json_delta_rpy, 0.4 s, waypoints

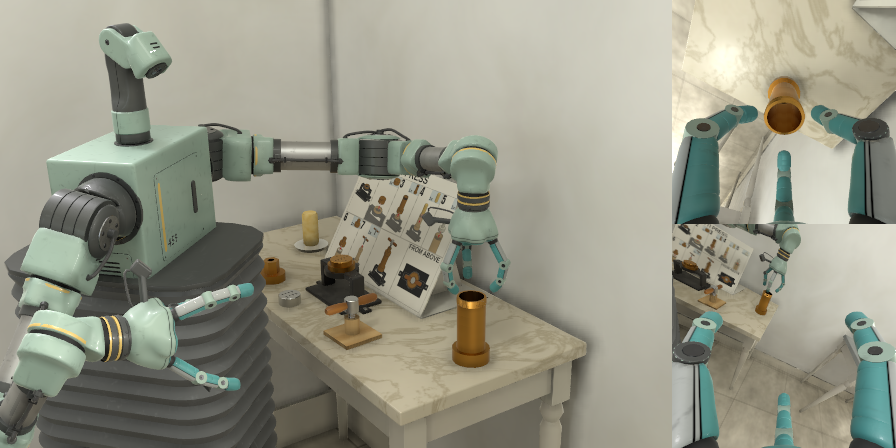R 325 -309 283, 60 77 -20, 78 -62 -5, 142, tips 0 -82 147, 71 41 147, -71 41 147. L 602 187 166, -1 0 -100, -34 94 1, 69, tips 0 43 146, 36 -21 146, -37 -21 146. Base. Camera 819 -1272 807, -30 90 -33, 95 30 -4

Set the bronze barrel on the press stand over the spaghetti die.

{"right": {"position": {"x": 0.3, "y": 0.0, "z": -0.1}, "rotation": {"roll": -0.1, "pitch": -0.1, "yaw": 0.0}}, "left": {"position": {"x": -1.0, "y": 1.0, "z": -59.3}, "rotation": {"roll": -0.2, "pitch": 0.0, "yaw": 0.0}, "index": {"index_x": 0.4, "index_y": -0.1, "index_z": 0.1}, "middle": {"middle_x": 0.0, "middle_y": -0.8, "middle_z": 0.1}}}
